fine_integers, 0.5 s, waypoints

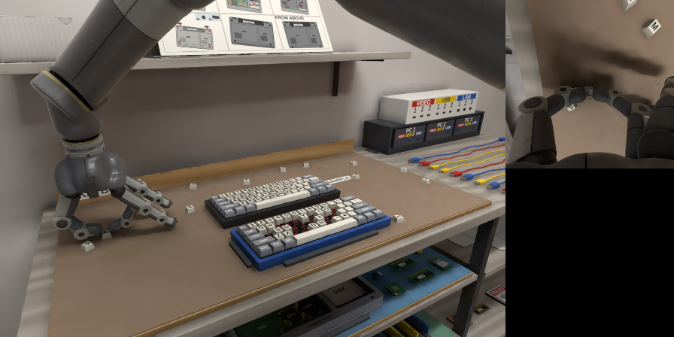R 785 119 24, 14 -9 -99, -42 -91 2, 9, tips 0 -18 158, 30 125 157, 0 14 160, -30 121 160. Base. Camera 203 349 352, 61 -71 -35, -76 -65 -2
78478,11859,2374,30000,-6563,2493,863,0,-1763,15783,3034,12512,15655,0,1430,16019,-3034,12119,16016,0,0,0

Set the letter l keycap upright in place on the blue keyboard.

78173,11600,2974,30000,-6552,2505,477,0,-1665,15783,3034,11711,16336,0,1131,15864,-3034,11944,16179,1,-1,4
